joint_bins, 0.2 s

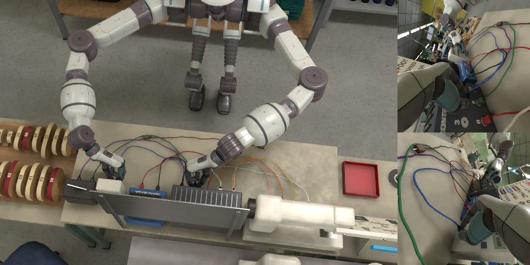R joints 125 53 -91 70 131 -51 -100, 954 -338 54, 55 9 -83, -1 100 9, 1, tips 21 43 153, 25 73 155, 9 56 79. L joints 134 33 -96 81 102 -38 -48, 950 11 126, 52 -3 -85, -10 99 -10, 0, tips 21 -44 152, 24 -73 155, 9 -55 78. Torso joints 273. Base. Camera 1466 73 1757, -42 -4 -91, -13 99 1

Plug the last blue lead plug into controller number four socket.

128 127 129 127 129 126 126 0 128 128 128 128 128 128 128 128 128 128 128 128 128 128 128 128 0 128 128 128 128 128 128 128 128 128 128 128 128 128
